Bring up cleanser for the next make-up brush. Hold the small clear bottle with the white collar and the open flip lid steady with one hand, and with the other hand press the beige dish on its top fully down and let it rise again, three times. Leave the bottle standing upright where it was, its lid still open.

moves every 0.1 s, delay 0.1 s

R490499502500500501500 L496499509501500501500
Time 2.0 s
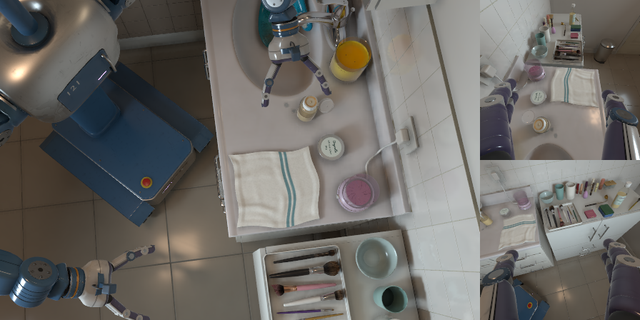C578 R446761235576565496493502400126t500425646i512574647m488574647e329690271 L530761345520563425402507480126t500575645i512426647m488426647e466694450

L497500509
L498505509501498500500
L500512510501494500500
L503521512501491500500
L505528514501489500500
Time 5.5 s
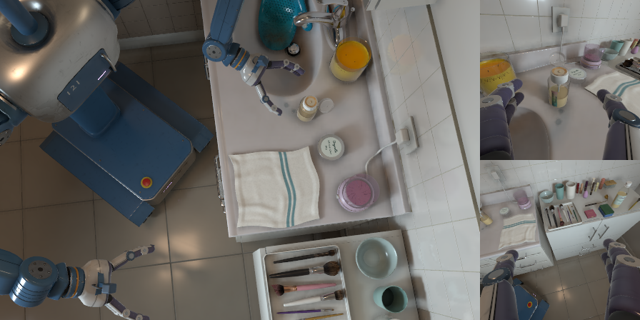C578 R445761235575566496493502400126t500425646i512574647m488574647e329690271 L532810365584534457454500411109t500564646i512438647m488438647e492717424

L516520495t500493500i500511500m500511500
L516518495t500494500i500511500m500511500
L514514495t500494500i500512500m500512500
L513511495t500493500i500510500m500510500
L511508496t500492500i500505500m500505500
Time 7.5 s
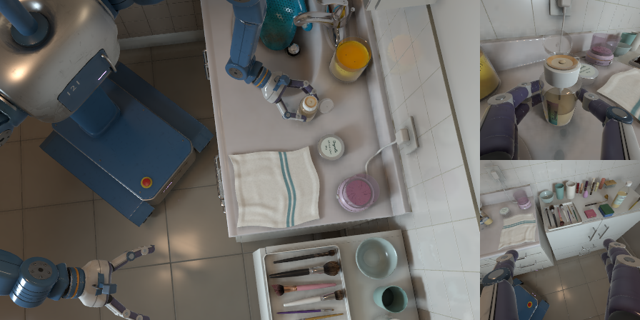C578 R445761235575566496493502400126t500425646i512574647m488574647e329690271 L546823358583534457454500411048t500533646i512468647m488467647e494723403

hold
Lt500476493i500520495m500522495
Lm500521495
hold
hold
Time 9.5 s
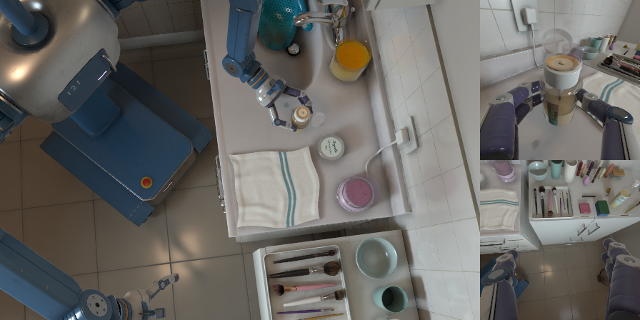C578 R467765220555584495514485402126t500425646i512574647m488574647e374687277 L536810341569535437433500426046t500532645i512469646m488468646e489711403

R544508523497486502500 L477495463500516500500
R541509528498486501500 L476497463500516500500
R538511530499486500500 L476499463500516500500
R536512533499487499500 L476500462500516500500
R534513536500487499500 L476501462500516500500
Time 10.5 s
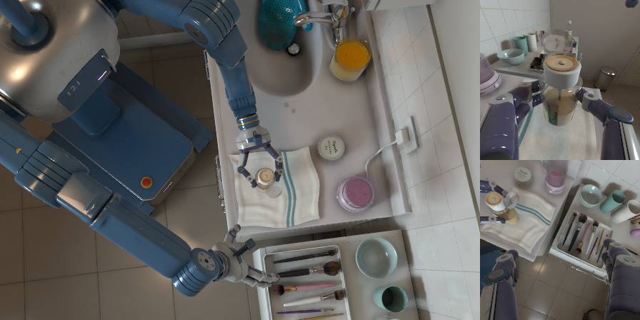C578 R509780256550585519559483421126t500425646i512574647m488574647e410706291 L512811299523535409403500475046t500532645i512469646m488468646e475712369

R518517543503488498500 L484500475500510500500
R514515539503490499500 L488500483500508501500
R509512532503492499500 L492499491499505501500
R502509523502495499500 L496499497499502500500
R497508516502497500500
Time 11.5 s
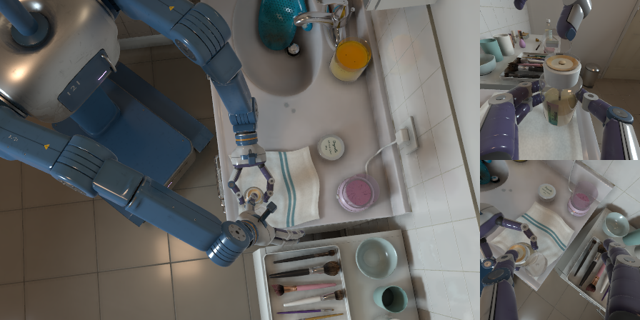C578 R519786274548582531572484432126t500425646i512574647m488574647e418716295 L506811290512535407401500487046t500532645i512469646m488468646e472714364

hold
R490503506 L498499500
hold
R490504506 L497498500
hold
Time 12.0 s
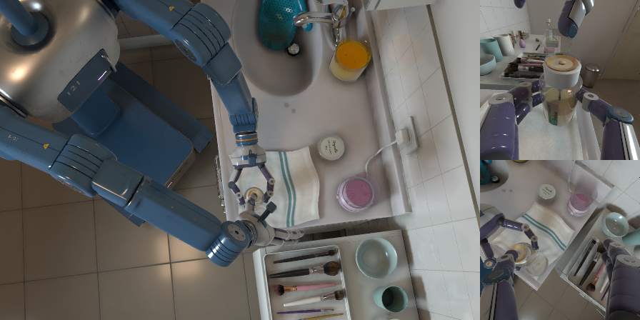C578 R519786274548582531572484432126t500425646i512574647m488574647e418715296 L507811290512535407401500487046t500532645i512469646m488468646e472714364

hold
R491509506 L498499501
R492512506
R492513506
R492514505
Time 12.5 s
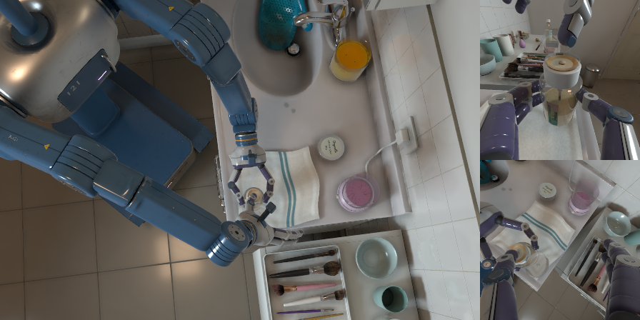C578 R519789274548582531572484432126t500425646i512574647m488574647e418716295 L506811290512535407401500487046t500532645i512469646m488468646e472714364

R492514506
R492513506
R492513506
R492512505
R492509505
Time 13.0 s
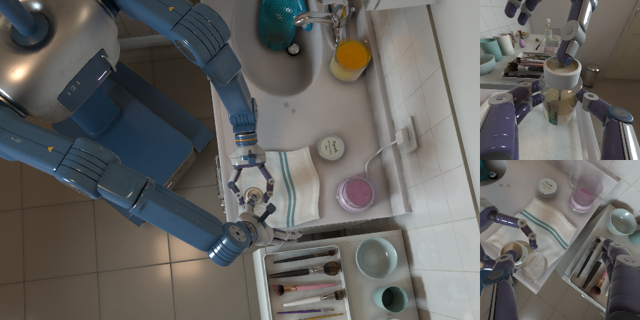C578 R519794275547582532572485432126t500424645i512574647m488574647e419719295 L506812290512536407401500487046t500532645i512470646m488469647e472714364

hold
R494504504t500502501
hold
hold
R494498504
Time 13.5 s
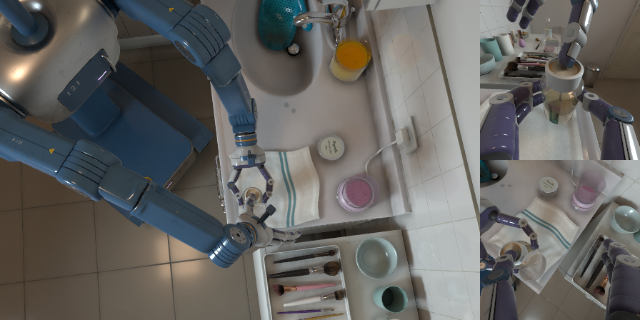C578 R518794275546582533571487431126t500424645i512574647m488574647e419720294 L506812290512536407401501487046t500533646i512471646m488469647e472715363

R494493505t500503501
R494491505
R495492505
R495495504
Rt500499500
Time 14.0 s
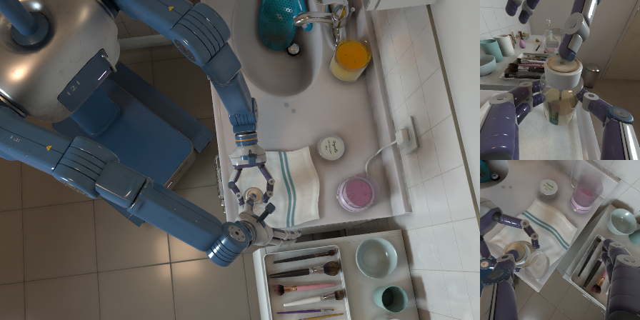C578 R519790275547582531572485432126t500426646i512574647m488574647e418717295 L506811290512535407401500487046t500533646i512470646m488469646e472714364

R493505505
R492510505
R492512506
R492511505
R492509505
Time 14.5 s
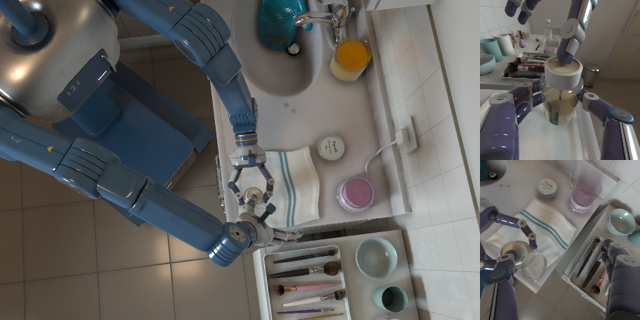C578 R519793274548582531572484432126t500424646i512574647m488574647e419719295 L506812290512535407401500487046t500533646i512470646m488469646e472714364

R492505505t500501500
R492500506
R493496506
R494494505
R493494505
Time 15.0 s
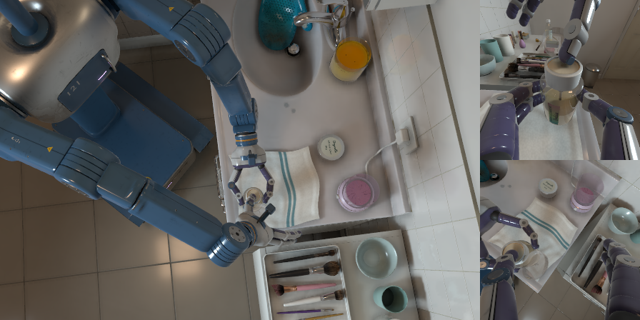C578 R518792275547582532572485432126t500425645i512574647m488574647e418718295 L506811290512535407401500487046t500533646i512470646m488469646e472714364

R493497505
R493501505
R492507505
R492511505
R492512506
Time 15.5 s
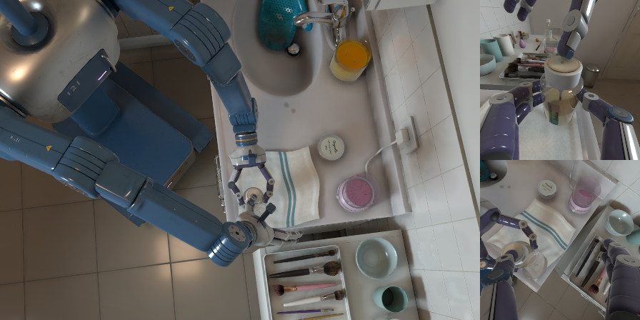C578 R519792274548582531572484432126t500425645i512574647m488574647e418718295 L506811290512535407401500487046t500533646i512470646m488469646e472714364

R492511505
hold
hold
R492500506
R493496506
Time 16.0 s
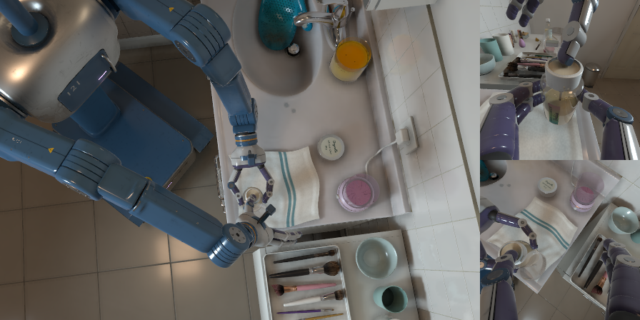C578 R518793274547582532572486431126t500425645i512574647m488574647e419719295 L506812290512535407401500487046t500533646i512471646m488469646e472714364

R494491505
R493489505
R493487505
R492487506
R492494506
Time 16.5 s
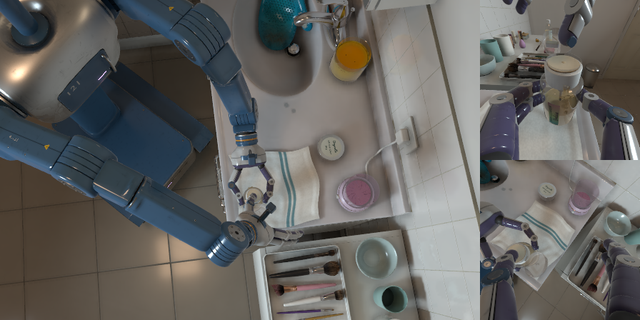C578 R519786274548582531572484432126t500425645i512574647m488574647e417715296 L506811290512535407401500487046t500533646i512470646m488469646e472714364

hold
R491504506
hold
hold
hold
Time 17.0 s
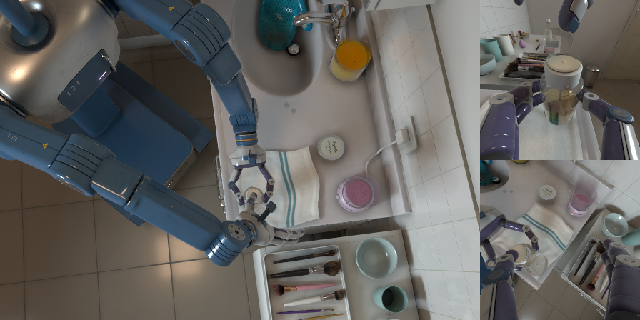C578 R519785274548582531572484432126t500425645i512574647m488574647e417714296 L506811290512535407401500487046t500533646i512470646m488469646e472714364

hold
hold
hold
Lt500475492i500517496
R490502505 L498498503
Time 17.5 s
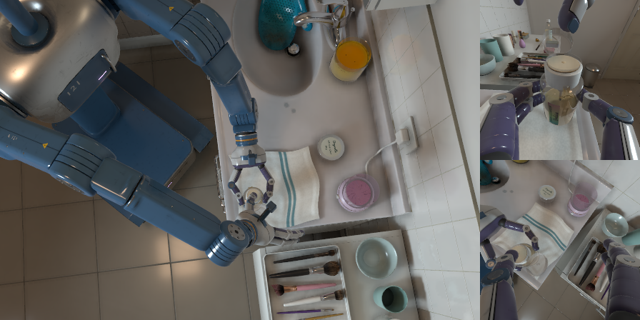C578 R519785274548582531572484432126t500425645i512574647m488574647e417714296 L506811290512535407401500487046t500533646i512470646m488469646e472714364

R488497504 L500498505500499500500
R482489502500500500500 L503498510500496500500
R474484500 L506498516500494500500
R466483499 L509496522500492500500
R462485498 L513496528500490500500
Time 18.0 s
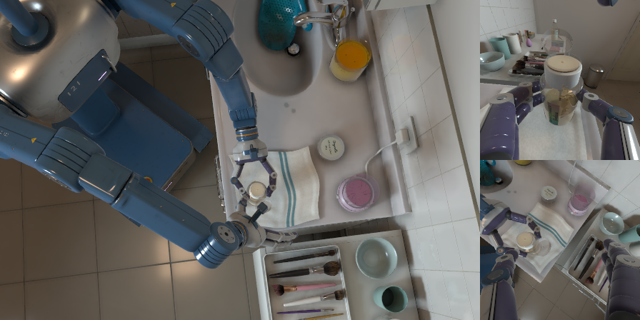C578 R510778273549582530571483432126t500425645i512574647m488574647e412704297 L510811296520535409402500479046t500533646i512470646m488469646e474712367

R461487496500499500500 L518496534500487500500
R462488495 L521496540500484500500
R464491495500500500500 L523496543500483500500
R467492496 L524497545500482500500
R474494497 L524497545500482500500
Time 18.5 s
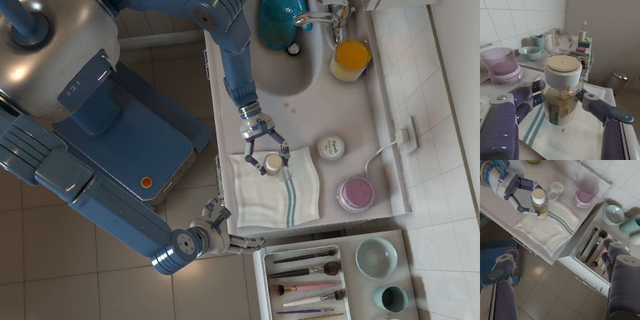C578 R491773269549582530571483432126t500425645i512574647m488574647e399690297 L522809317545535418412500452046t500533645i512470646m488469646e482709383

R483496498 L525498546500482500500
R490498500 L526500546500482500500
L526501546501482500500
L526503546501482500500
L524506545501482499500
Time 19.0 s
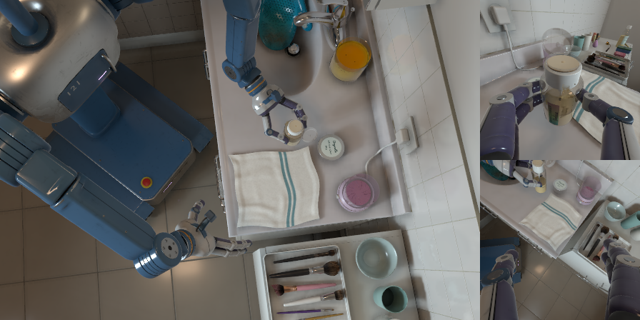C578 R487772268549582531571483432126t500425645i512574647m488574647e396687297 L537810341568536436432499427046t500533645i512470646m488469646e489711404

L522510541501484499500
L518514533500486500500
L514516526500488500500
L508516517501491500500
L504516511501493500500
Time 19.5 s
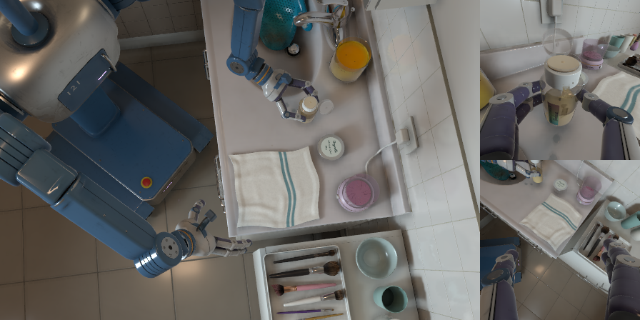C578 R487772268549582530571483432126t500425645i512574647m488574647e396687297 L546818357581536454451500413046t500533645i512470646m488469646e493718408

L502513506
L500510504
L499506504
L499502503
hold
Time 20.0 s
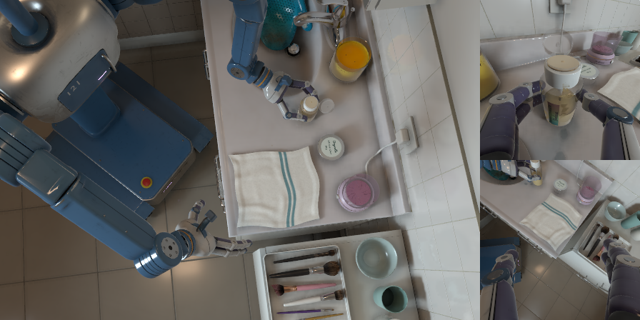C578 R487772268549582530571483432126t500425645i512574647m488574647e396687297 L547823358583536457454500411046t500533645i512470646m488469646e494722404

L499500502
hold
hold
hold
hold
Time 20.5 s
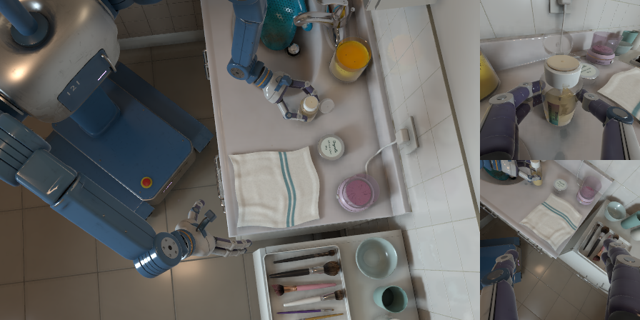C578 R487772268549582530571483432126t500425645i512574647m488574647e396687297 L547823358583536457454500411046t500533645i512470646m488469646e494722403

R499499502
hold
hold
Lt500481495i500514497m500515497
Lt500493499i500505499m500505499
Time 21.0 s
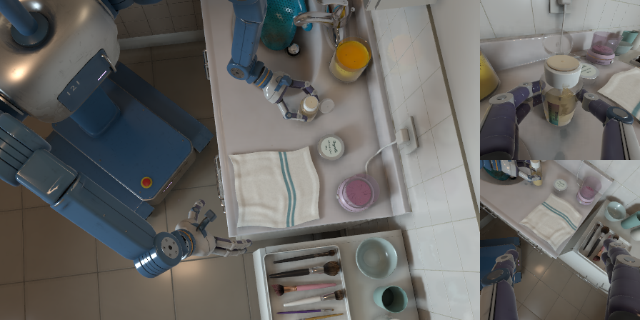C578 R487772268549582530571483432126t500425645i512574647m488574647e396687297 L547823358583536457454500411046t500533645i512470646m488469647e494722403

Lt500501500i500499500m500499500
Lt500503500i500497500m500497500
Lt500505500i500495500m500495500
Lt500510500i500488500m500489500
Li500490500m500491500
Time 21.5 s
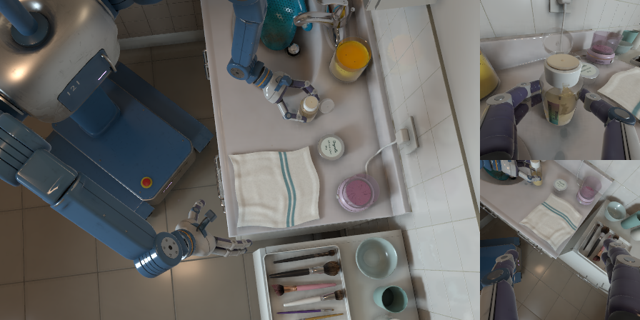C578 R487772268549582530571483432126t500425645i512574647m488574647e396687297 L547823358583536457454500411058t500538646i512464647m488464647e494722403

Lt500505500i500493500m500494500
Li500498500
hold
L499499503t500506500i500494500m500494500
L496498504t500518500i500482500m500482500
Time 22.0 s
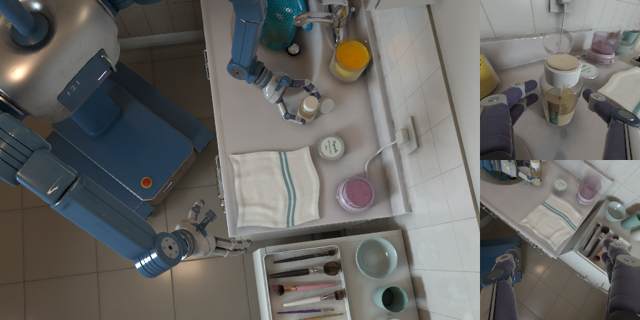C578 R487772268549582530571483432126t500425645i512574647m488574647e396687297 L547823358583536457454500411070t500544646i512457647m488457647e494722404

L491495507t500521500i500477500m500477500
L483490511
L475487515t500509499i500491499m500491499
L470482519
L469479521
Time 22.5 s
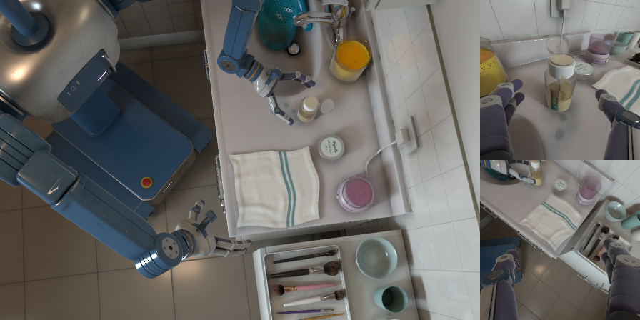C578 R487772268549582531571483432126t500425645i512574647m488574647e396687297 L537818363583536457454500411114t500566646i512435647m488435647e494719415

L470478521t500501500
L476481519500499499500
L483485514
R499499501 L490490510
L495494507
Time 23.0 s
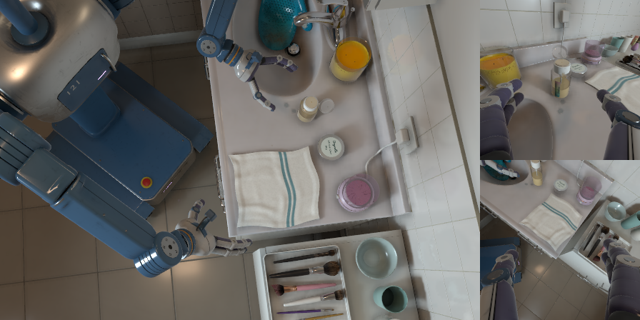C578 R487772268549582531571483432126t500425645i512574647m488574647e396687297 L525809370583536458455501411115t500567645i512435646m488435646e490721439

hold
hold
hold
hold
hold
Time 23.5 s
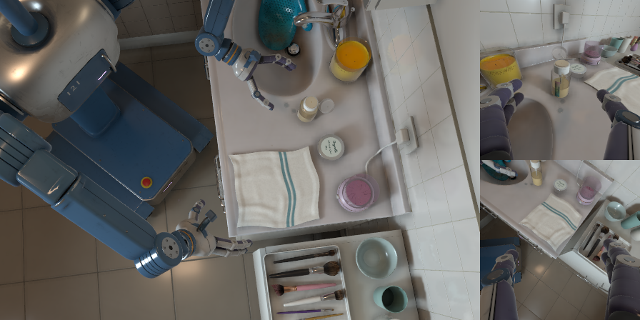C578 R487772268549582530571483432126t500425645i512574647m488574647e396687297 L525809370583536458455500411115t500567645i512435646m488435646e490722440

L500499505
hold
hold
hold
L499498506
